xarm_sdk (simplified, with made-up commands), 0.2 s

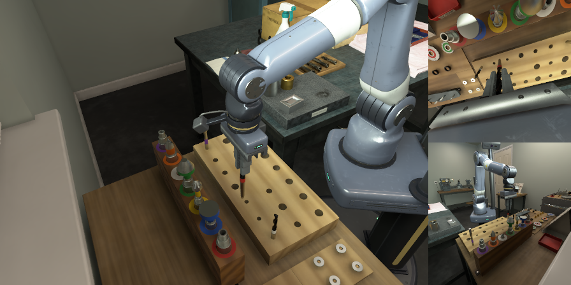R 423 264 1014, 1 0 -100, 58 -82 0, 12. Base. Camera 387 722 1506, 15 -73 -67, -99 -15 -6
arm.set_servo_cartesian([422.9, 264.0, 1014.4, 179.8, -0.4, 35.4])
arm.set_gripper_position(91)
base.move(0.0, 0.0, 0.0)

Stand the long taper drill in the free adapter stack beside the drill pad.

arm.set_servo_cartesian([431.4, 307.8, 1043.6, 179.9, -0.4, 35.4])
arm.set_gripper_position(0)
base.move(0.1, 0.1, 0.0)
